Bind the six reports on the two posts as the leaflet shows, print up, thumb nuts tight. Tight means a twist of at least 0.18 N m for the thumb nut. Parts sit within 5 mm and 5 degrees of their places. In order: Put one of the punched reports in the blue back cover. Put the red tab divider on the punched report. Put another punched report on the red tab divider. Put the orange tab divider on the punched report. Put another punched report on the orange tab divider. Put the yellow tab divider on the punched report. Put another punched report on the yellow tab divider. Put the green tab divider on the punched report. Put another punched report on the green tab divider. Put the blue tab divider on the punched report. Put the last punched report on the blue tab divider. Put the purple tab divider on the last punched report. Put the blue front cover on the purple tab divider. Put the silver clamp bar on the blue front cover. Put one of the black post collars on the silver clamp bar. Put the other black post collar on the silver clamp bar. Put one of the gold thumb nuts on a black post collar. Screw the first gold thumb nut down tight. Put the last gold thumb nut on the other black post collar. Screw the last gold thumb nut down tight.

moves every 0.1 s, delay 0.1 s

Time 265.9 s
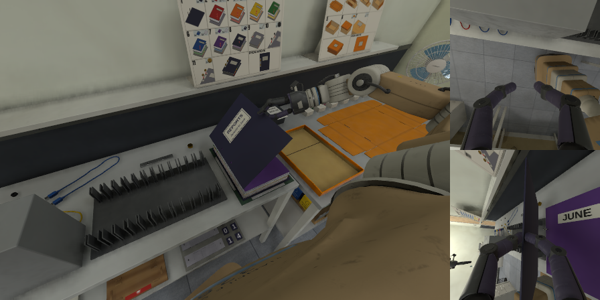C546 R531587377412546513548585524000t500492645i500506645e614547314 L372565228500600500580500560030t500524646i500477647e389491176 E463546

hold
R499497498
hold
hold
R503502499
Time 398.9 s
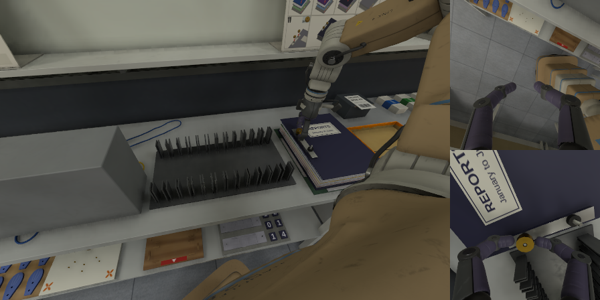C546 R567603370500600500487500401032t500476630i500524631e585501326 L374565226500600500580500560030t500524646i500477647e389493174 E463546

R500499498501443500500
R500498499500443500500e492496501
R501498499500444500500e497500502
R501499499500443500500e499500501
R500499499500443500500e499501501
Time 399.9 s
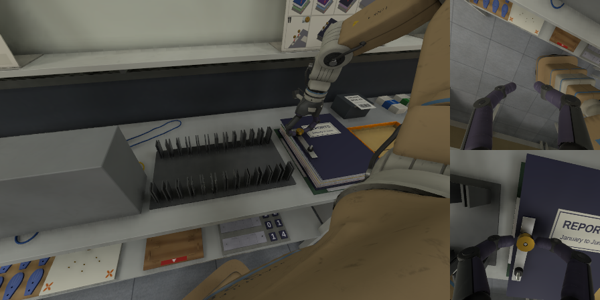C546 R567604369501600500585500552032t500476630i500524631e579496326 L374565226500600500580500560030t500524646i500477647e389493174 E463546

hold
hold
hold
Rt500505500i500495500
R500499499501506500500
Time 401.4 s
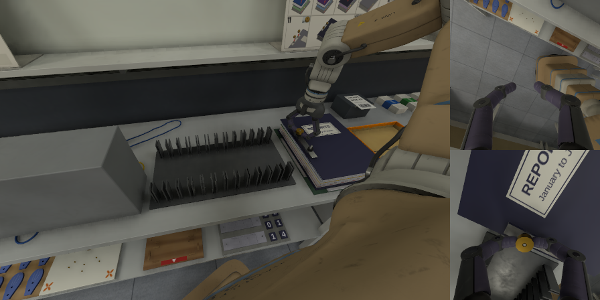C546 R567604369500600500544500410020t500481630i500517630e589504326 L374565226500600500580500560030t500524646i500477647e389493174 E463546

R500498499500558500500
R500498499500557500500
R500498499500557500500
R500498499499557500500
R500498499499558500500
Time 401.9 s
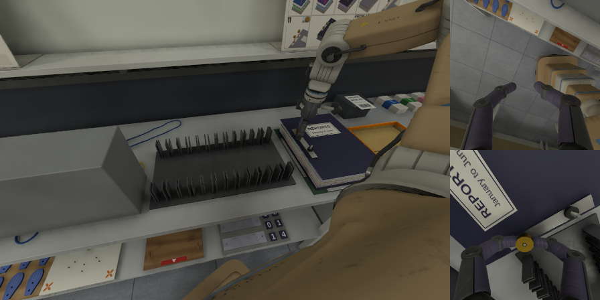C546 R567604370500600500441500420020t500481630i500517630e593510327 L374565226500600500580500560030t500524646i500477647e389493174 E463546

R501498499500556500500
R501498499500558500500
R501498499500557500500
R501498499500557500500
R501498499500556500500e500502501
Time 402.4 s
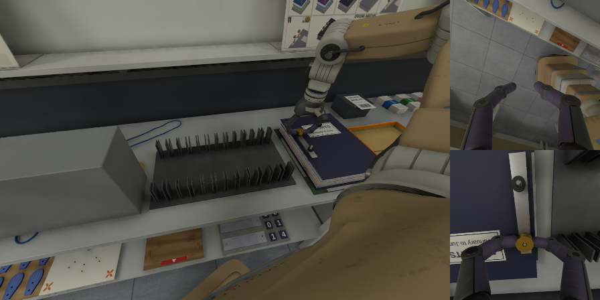C546 R567604370500600500401500513020t500481630i500517630e595514327 L374565226500600500580500560030t500524646i500477647e389493174 E463546

R501498498500558500500
R500498498500558500500e499501501
R501498498500557501500e498499501
R501498498500556501500
R500498498500558500500e498498501
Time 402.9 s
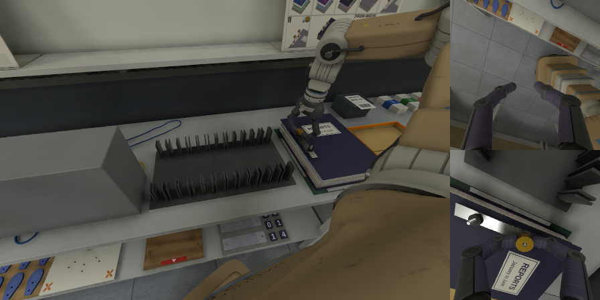C546 R567604370500600500455500589020t500481630i500517630e596515327 L374565226500600500580500560030t500524646i500477647e389493174 E463546

R500498498500553500500
R500498498500533500500
R500498498500512500500
hold
hold
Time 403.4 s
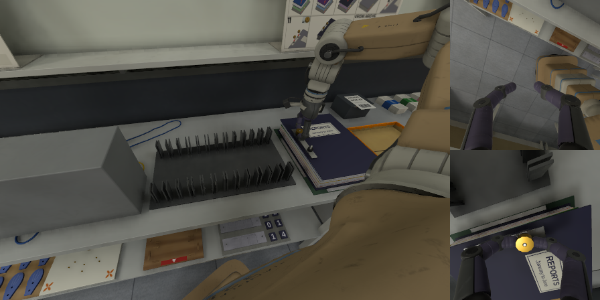C546 R567604370501600500515500599020t500481630i500517630e595515328 L374565226500600500580500560030t500524646i500477647e389493174 E463546

Rt500508496i500486493
R500498498500494501500t500503499i500495498
R500498498500474500500t500499500i500501500
R500498498501455500500t500497500i500503500
R500498499500446500500t500495500i500504500e493489499
R500499499500444500500t500494500i500505500
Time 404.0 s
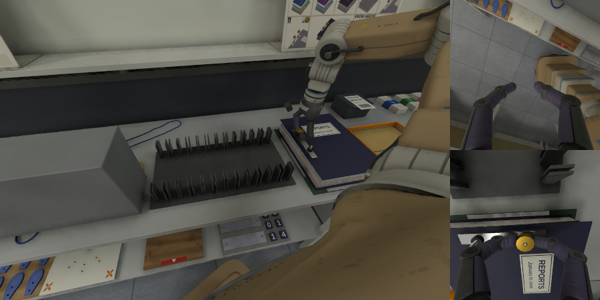C546 R567604370500600500469500595025t500479630i500520631e594513327 L374565226500600500580500560030t500524646i500477647e389493174 E463546

R500498499500444500500t500497500i500505499
R500498499500444500500i500502500
R500498499500443500500t500501500
R500498498500444500500
R501499498501443500500
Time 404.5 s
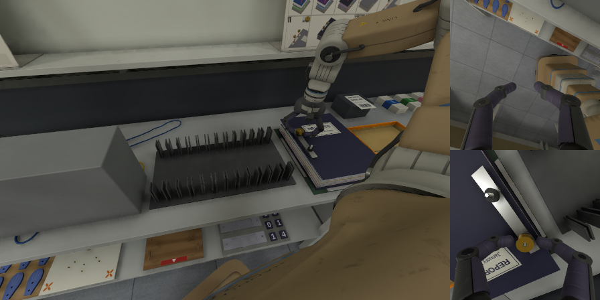C546 R567604370500600500402500520033t500475630i500525631e591507327 L374565226500600500580500560030t500524646i500477647e389493174 E463546

R501499499501444500500
R500498499500445500500
R500498499500444500500
R500498499500443500500
R500498499500444500500e487488500
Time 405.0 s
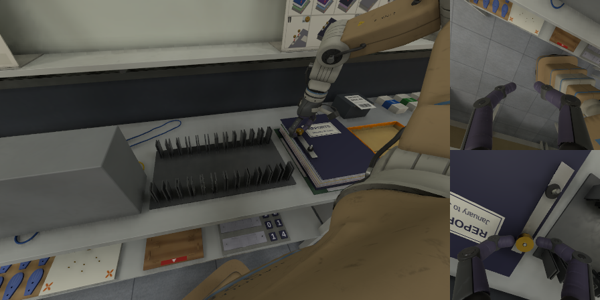C546 R567604370500600500427500432032t500476630i500524631e588504326 L374565226500600500580500560030t500524646i500477647e389493174 E463546

R500498499501444500500
R500498498501444500500
R501499498500445500500
R501499499500445500500
R500499499500444500500e494497501
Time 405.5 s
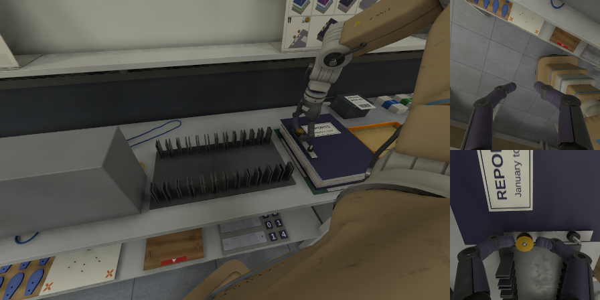C546 R567604369500600500523500403032t500476630i500524631e582498326 L374565226500600500580500560030t500524646i500477647e389493174 E463546

R500498499500444500500e500501501
R500498499501444500500e501502501
R501498499501448500500e500501500
R501498499500468500500
R500499499500489500500
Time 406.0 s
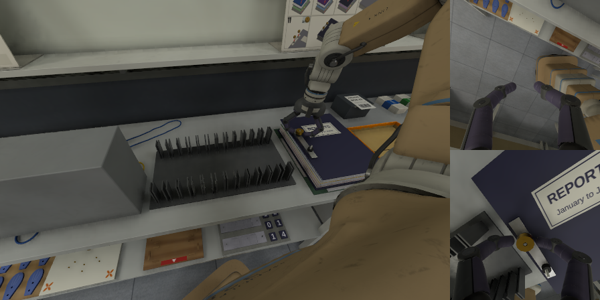C546 R567604370500600500597500476032t500476630i500524631e581498325 L374565226500600500580500560030t500524646i500477647e389493174 E463546

R500499499
hold
Rt500505500i500495500
R500498499500501500500
R500498499500506500500i500495500
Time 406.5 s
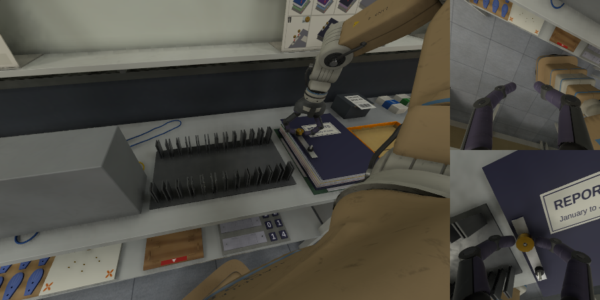C546 R567604370500600500598500480027t500478630i500522631e581498326 L374565226500600500580500560030t500524646i500477647e389493174 E463546

R501499499500523500500t500499500i500495500
R501499499500542500500t500501499i500493497
R500499499500551500500t500506496i500488493
R500499499500552500500t500510494i500484490
R499498499500552500500
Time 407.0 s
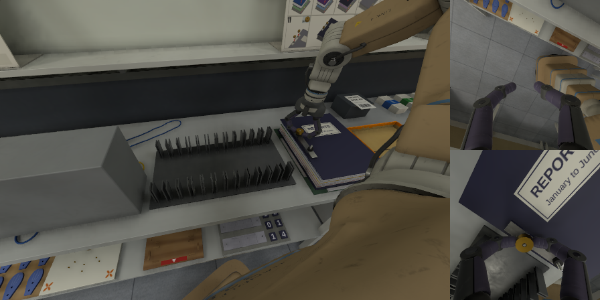C546 R567604369500600500560500420020t500481628i500517629e585501326 L374565226500600500580500560030t500524646i500477647e389493174 E463546

R499497499500552500500t500511495i500484492
R500497499500553500500t500510496
R500497499500553500500t500510496
R500498499500553500500
R500498499500552500500
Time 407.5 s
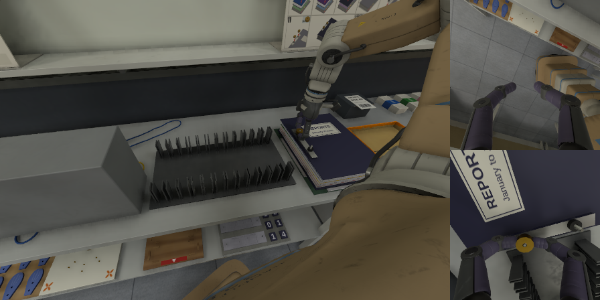C546 R567604370500600500467500405019t500482629i500517630e590506326 L374565226500600500580500560030t500524646i500477647e389493174 E463546

R500498499500553500500
R500498499500550500500
R500498499500530500500
R500498499500511500500
hold
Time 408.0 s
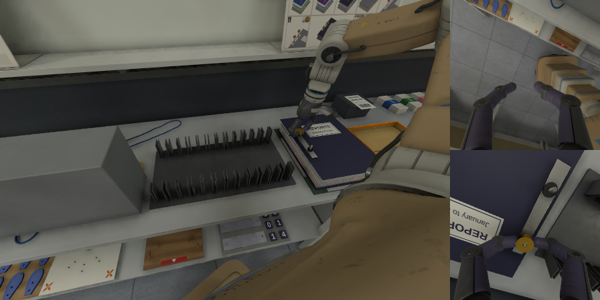C546 R567604370500600500416500446019t500482629i500517630e593509327 L374565226500600500580500560030t500524646i500477647e389493174 E463546

hold
R500498499500523500500
R500498499500547500500
R500498499500556500500
R501498499500556500500
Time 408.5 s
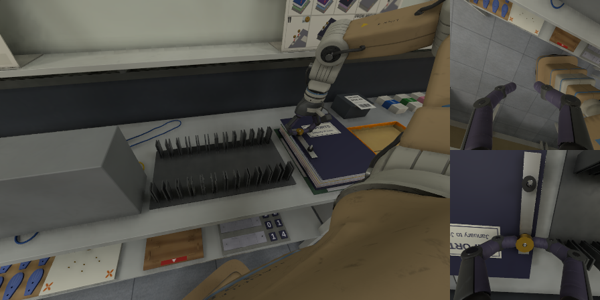C546 R567604370500600500400500499019t500482629i500517630e594512327 L374565226500600500580500560030t500524646i500477647e389493174 E463546

R501498499500555500500
R500498499500553500500
R500498499500533500500
R501498498500513501500
hold
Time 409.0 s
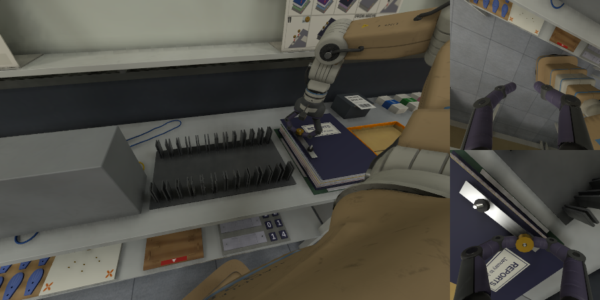C546 R567604370500600500423500564019t500482629i500517630e596515327 L374565226500600500580500560030t500524646i500477647e389493174 E463546

hold
R500498499500507500500t500511494i500482491
R500498499500515500500
R501498499500518500500i500481490
R501498499500518500500e496495501
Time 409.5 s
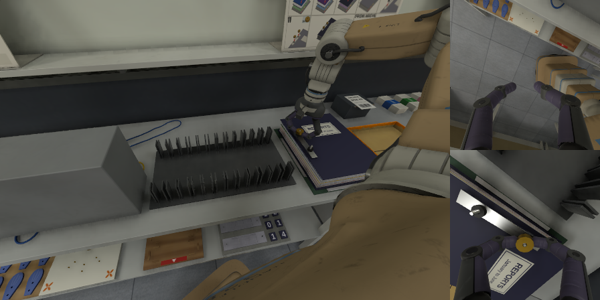C546 R567604370500600500435500576019t500482629i500517630e596515327 L374565226500600500580500560030t500524646i500477647e389493174 E463546

R501498498500517500500
R500498498500517500500
R501498499500518500500
R501498499500518500500
R500498498500517500500
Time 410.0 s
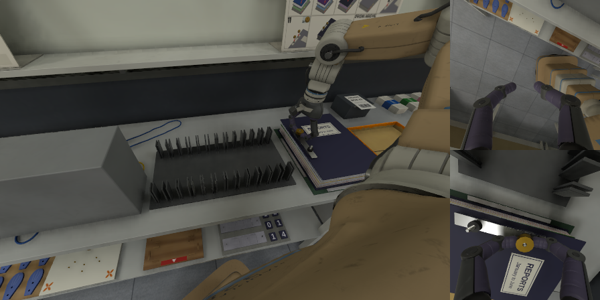C546 R567604370500600500463500593019t500482629i500517630e596515327 L374565226500600500580500560030t500524646i500477647e389493174 E463546

R501498498500517500500
R501498499500517500500
R500498498500497500500
hold
hold
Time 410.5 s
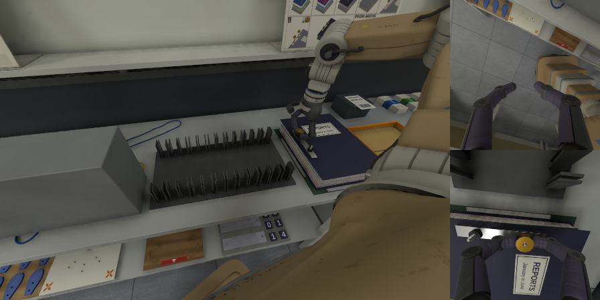C546 R567604370500600500472500596019t500481629i500517630e596516327 L374565226500600500580500560030t500524646i500477647e389493174 E463546

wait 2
R500498498500500500500t500509495i500485492
R500498498500495500500t500503499i500494498
R500498498500475500500t500499500i500501500
R500499498500455500500t500497500i500503500
R500499499501445500500t500495500i500504500
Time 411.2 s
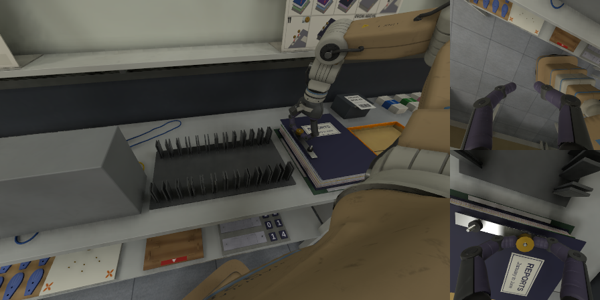C546 R567604369500600499448501585022t500480630i500519631e595515327 L374565226500600500580500560030t500524646i500477647e389493174 E463546

R500498499501444500500t500494500i500505500
R500498499500444500500t500496500
R500498499500444500500t500499501
R500498499500443500500
R500498498500444500500t500501500
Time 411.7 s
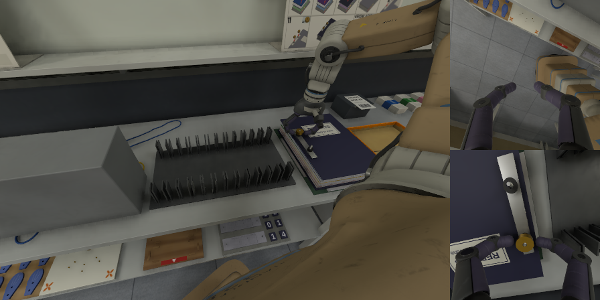C546 R567604370500600500401500486033t500475630i500524631e592509327 L374565226500600500580500560030t500524646i500477647e389493174 E463546

R500499499501443500500i500499500
R500498499501448500500
R500498499500466500500
hold
hold
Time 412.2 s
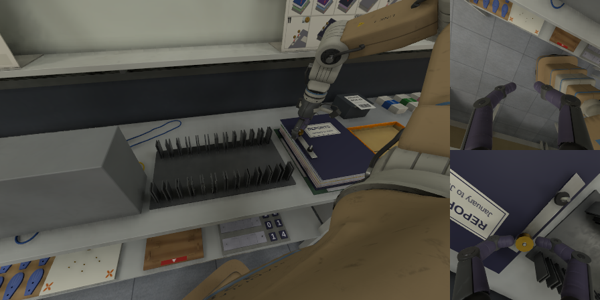C546 R567604370500600500435500424032t500475630i500524631e590506327 L374565226500600500580500560030t500524646i500477647e389493174 E463546

hold
Rt500505500i500495500
R500499498500503500500
R500498498500508500500i500495500
R500498499500513500500t500498500i500495500
R500499499500516500500t500500499i500496498
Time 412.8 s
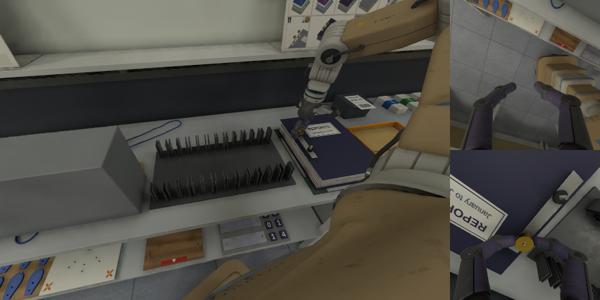C546 R567604370500600500427500432024t500478630i500519631e590506327 L374565226500600500580500560030t500524646i500477647e389493174 E463546

R501499499500516500500t500506497i500489494
R501498499500516500500t500511495i500484490
R501498499501516500500t500508496i500486492
R500498499501516500500t500507496i500485492
R500498499500515500500t500508496i500484491
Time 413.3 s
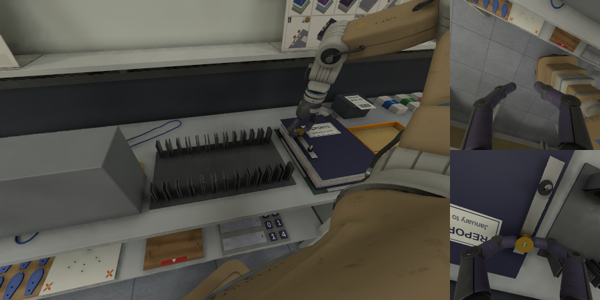C546 R567604370500600500410500456019t500481629i500517630e592508327 L374565226500600500580500560030t500524646i500477647e389493174 E463546

R501498499500516500500t500509495i500483490
R501498499500515500500
R501498499500512500500
R501498499500508500500
R500499499500497500500
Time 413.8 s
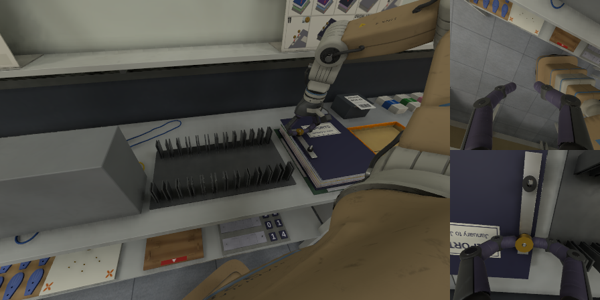C546 R567604370500600500403500477020t500480629i500517630e592509327 L374565226500600500580500560030t500524646i500477647e389493174 E463546

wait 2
R501498499
hold
R501498499500500500500t500505497i500490495
R501498499500497500500t500501500i500499500
R501498499500494500500t500498500i500501500
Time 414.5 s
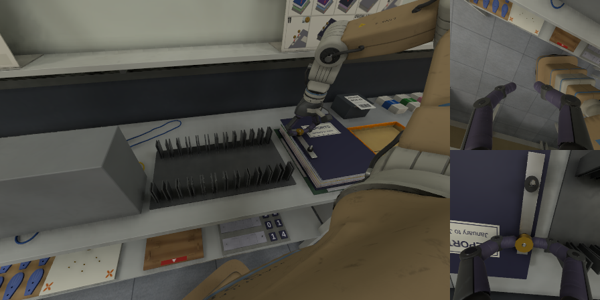C546 R567604370500600500404500471020t500480629i500517630e592509327 L374565226500600500580500560030t500524646i500477647e389493174 E463546

R500499499500493500500t500496500i500503500
R500499499501495500500t500495500i500503500
Rt500497500i500503500
Rt500499500
Ri500503500
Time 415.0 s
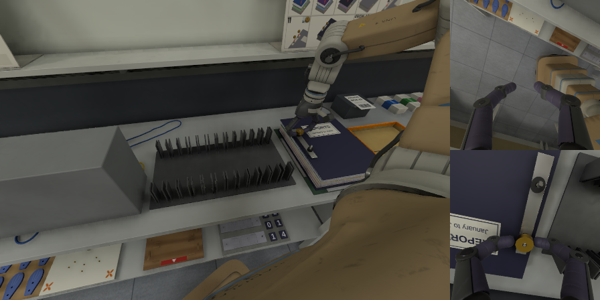C546 R567604370501600501407501463030t500475629i500521630e592508327 L374565226500600500580500560030t500524646i500477647e389493174 E463546

hold
R500493499t500500501
R500482499
R499475499500496500500
R496477498500488498500
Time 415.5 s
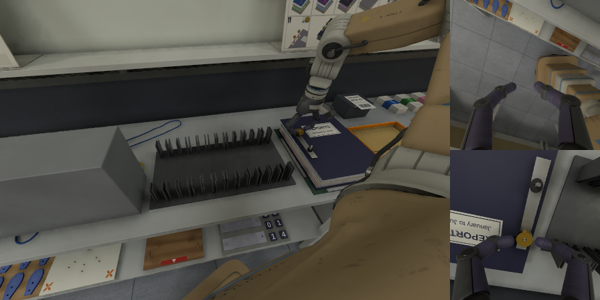C546 R567600370500600501407501463032t500475630i500523630e592507326 L374565226500600500580500560030t500524646i500477647e389493174 E463546

R493481498500481496500
R490484498500476496500
R488487498500473496500i500501500
R488488498500472495500
R489489498500472495500
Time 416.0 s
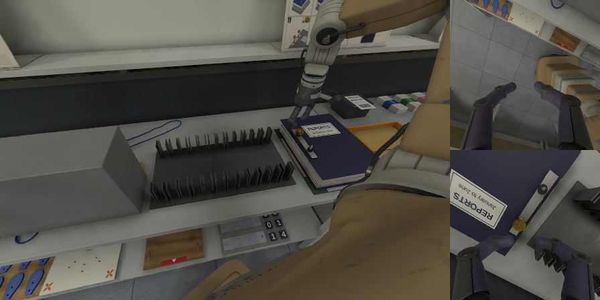C546 R562591369508600503434507425033t500475630i500524630e583497324 L374565226500600500580500560030t500524646i500477647e389493174 E463546

R489489498500471496500e487491499
R489489498500472496500e492495500
R489488498501472495500e495499501
R489488498501472495500e494498501
R489489498500472496500e495498501
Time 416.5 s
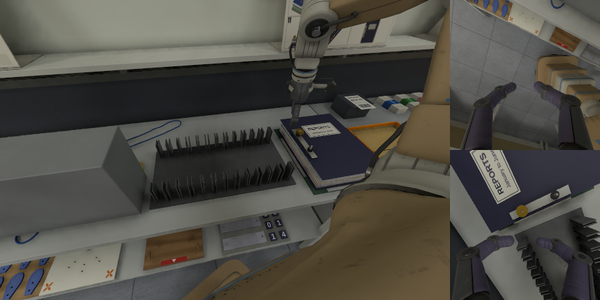C546 R555585369513599509483512402033t500475630i500524630e579494323 L374565226500600500580500560030t500524646i500477647e389493174 E463546

R489489498500472496500e494497500
R490489498500472495500e493494498
R490489498501472495500e496497499
R489489498501472496500e497497499
R490489497500472496500t500499500i500501500e496495497
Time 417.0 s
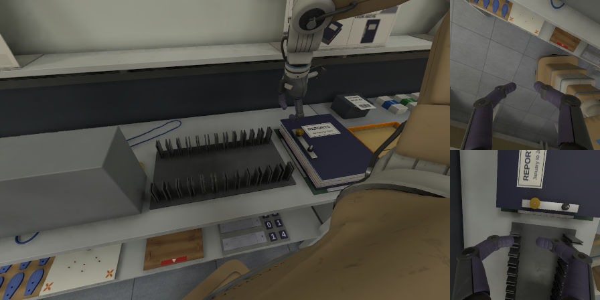C546 R549580369515597518536511407033t500475630i500524630e578492322 L374565226500600500580500560030t500524646i500477647e389493174 E463546

R490488498500472495500
R490489498500473495500e496496497
R489489498501472496500e501500499
R490489498500472496500e501499498
R491489498500472495500
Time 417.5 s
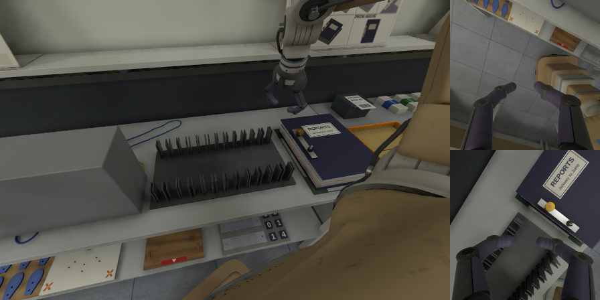C546 R543574368512596525579506439035t500474630i500525630e577490320 L374565226500600500580500560030t500524646i500477647e389493174 E463546

R490489498501473496500
R490489498501473496500
R492491499500477496500e501499499
R496495499500488498500
hold
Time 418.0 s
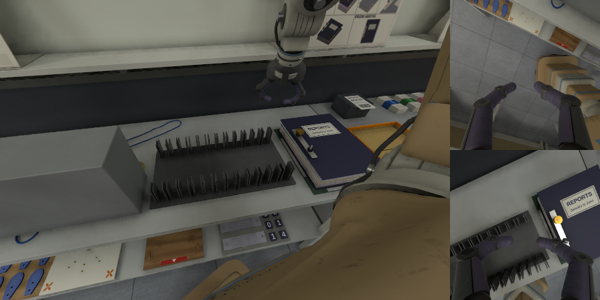C546 R539570368507595530597500476035t500474630i500525630e578488318 L374565226500600500580500560030t500524646i500477647e389493174 E463546

hold
R501498499
B501501501
B504505502
B507511504
B512517507
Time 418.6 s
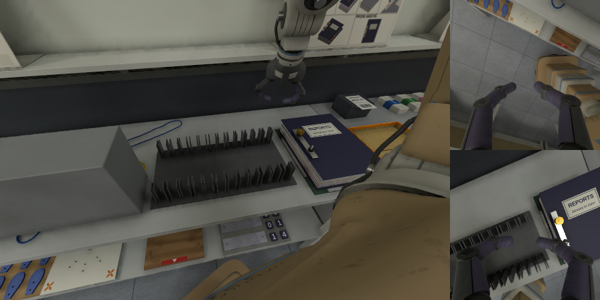C546 R538570368507595530597501476035t500474630i500525630e576488318 L374565226500600500580500560030t500524646i500477647e387493174 E463546

B516523510
B520529512
B524535515
B527540517
B530545519
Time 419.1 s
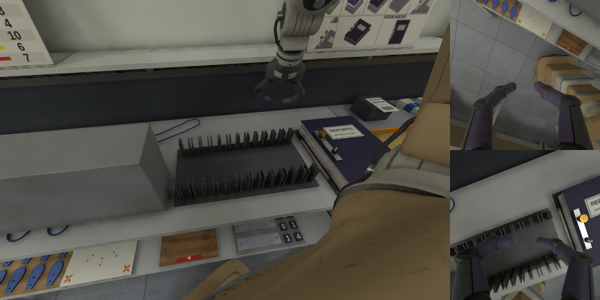C546 R538570368507595530597500476035t500474630i500525630e577488318 L374565226500600500580500560030t500524646i500477647e389493174 E463546

B533547520
B535551522
B537555523
B539558524
B540559525
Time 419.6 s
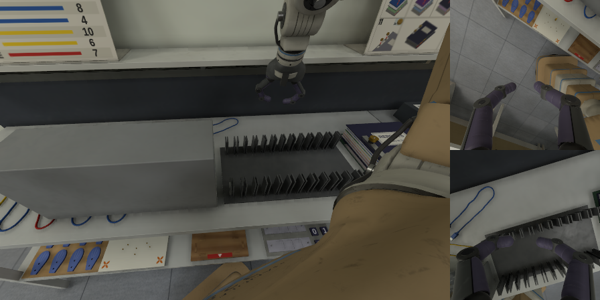C546 R538570368507595530597500476035t500474630i500525630e572488319 L374565226500600500580500560030t500524646i500477647e385493173 E463546

B540559525
B539559524
B540560525
B539557524
B537554523
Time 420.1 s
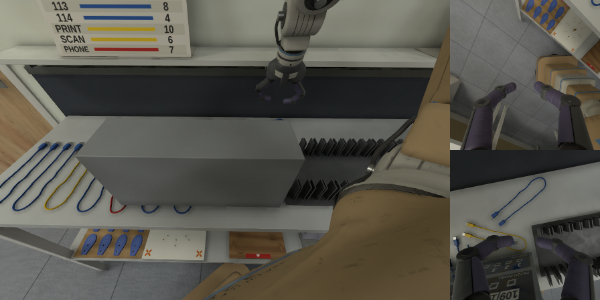C546 R539570368507595530597500476035t500474630i500525630e574488319 L374565226500600500580500560030t500524646i500477647e387493173 E463546

B536554523
B534551521
R501499499 B532547519
B528541517
B525536516
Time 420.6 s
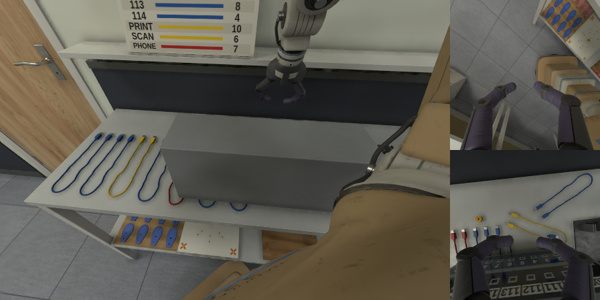C546 R539570368507595530597500476035t500474630i500525630e576488319 L374565226500600500580500560030t500524646i500477647e388493173 E463546

B521531513
B518526511
B514519508
B509513506
B505508503
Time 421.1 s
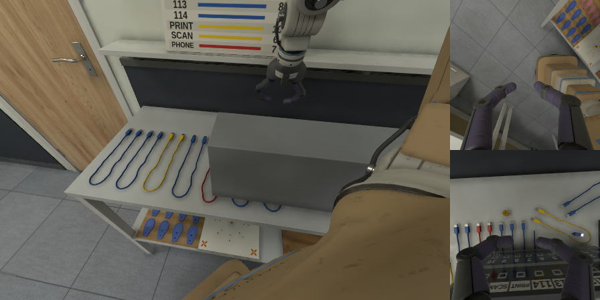C546 R539570368507595530597500476035t500474630i500525630e579488318 L374565226500600500580500560030t500524646i500477647e390493174 E463546

B504504501
B511505500
B521510500
B528513500
B529513500
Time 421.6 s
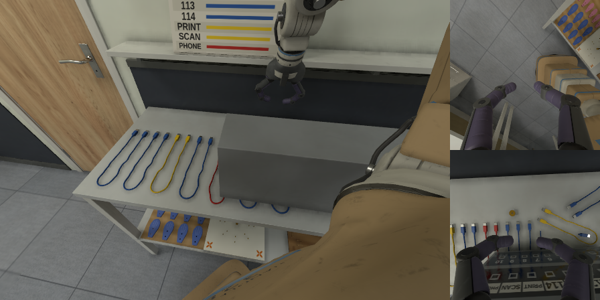C546 R538570368507595530597501476035t500474630i500525630e574488320 L373565226500600500580500560030t500524646i500477647e386493176 E463546

B522510500
B512506500
hold
hold
hold
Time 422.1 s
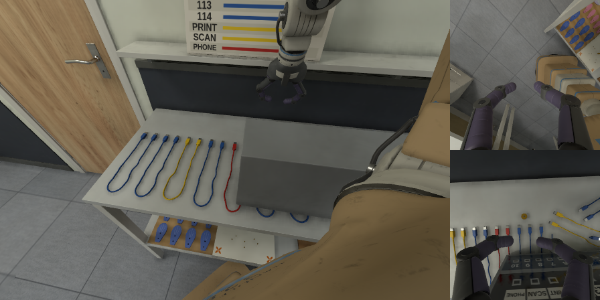C546 R539570368507595530597501476035t500474630i500525630e579488318 L374565225500600500580500560030t500524646i500477647e389493173 E463546

hold
hold
hold
hold
R504522499500490497500
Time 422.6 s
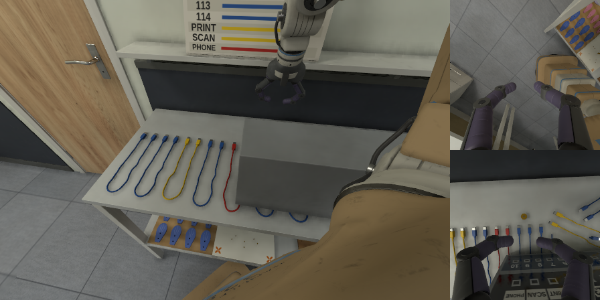C546 R539570368507595530597500476035t500474630i500525630e578488318 L374565226500600500580500560030t500524646i500477647e389493174 E463546

R507545500500481494500
R507553502500478494500
R505552504500479496500
R503550510500482500500
R501543516499487504500
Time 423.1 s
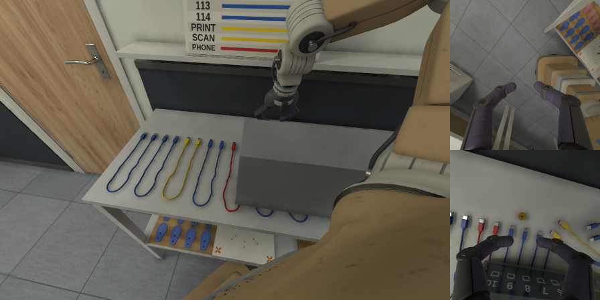C546 R541591369506595531600492506035t500474630i500525630e579497326 L374565226500600500580500560030t500524646i500477647e389493174 E463546

R501532518500492505500
R501518515500496505500
R500508511501498504500
R500504507501499503500
R500502504
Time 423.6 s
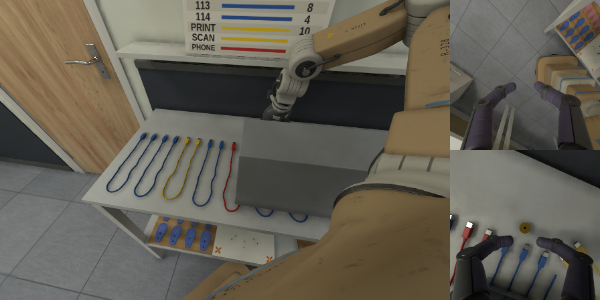C546 R541607377495595530598499520035t500474630i500525630e582508332 L374565226500600500580500560030t500524646i500477647e389493174 E463546

hold
hold
hold
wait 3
R500510501500501500500
R500521503
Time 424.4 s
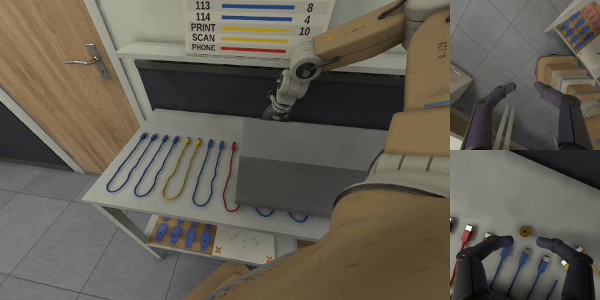C546 R540608379494595531598500520035t500474630i500525630e582510333 L374565226500600500580500560030t500524646i500477647e389493174 E463546

R500524504
R500521503
R500516501
R500512499500500500500
R500508498
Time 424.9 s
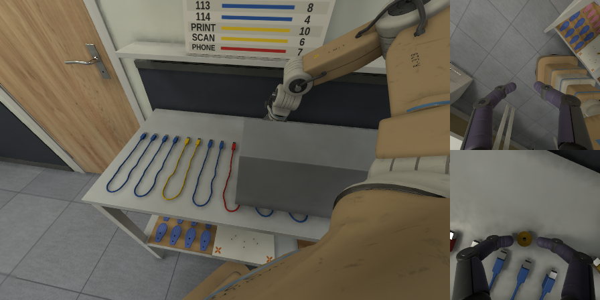C546 R540620381494595530598500519035t500474630i500525630e578516337 L374565226500600500580500560030t500524646i500477647e389493174 E463546

R500504499
R500501500
hold
hold
Rt500506500i500495500
hold
